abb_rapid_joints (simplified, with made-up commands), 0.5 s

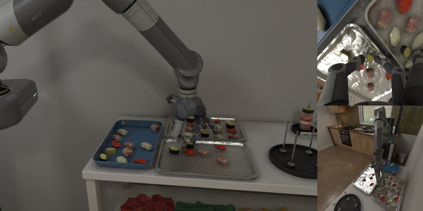R joints 12 52 18 87 -30 47 -30, 694 11 33, 6 4 -100, 86 51 7, 24, tips 0 -26 175, 30 113 165, 0 21 178, -30 113 166. Torso joints 850. Base. Camera 455 -827 491, 14 93 -35, 99 -15 -1
MoveAbsJ [12.1,51.6,17.6,87.5,-30.3,46.7,-30.3], v10, fine, tool0;
g_MoveTo 23.8;
Set_thumb [0.0,-25.7,175.5];
Set_index [30.3,113.3,165.2];
Set_middle [0.0,21.4,178.2];
Set_ring [-30.3,113.0,165.7];
Set_torso [849.8];
Set_base [0.0,0.0,0.0];

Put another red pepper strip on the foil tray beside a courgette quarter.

MoveAbsJ [12.3,50.1,17.9,87.6,-30.2,48.3,-31.1], v40, fine, tool0;
g_MoveTo 29.2;
Set_thumb [0.0,-27.4,175.5];
Set_index [30.3,124.2,157.3];
Set_middle [0.0,25.8,178.2];
Set_ring [-30.3,123.2,157.8];
Set_base [-0.3,0.0,0.0];
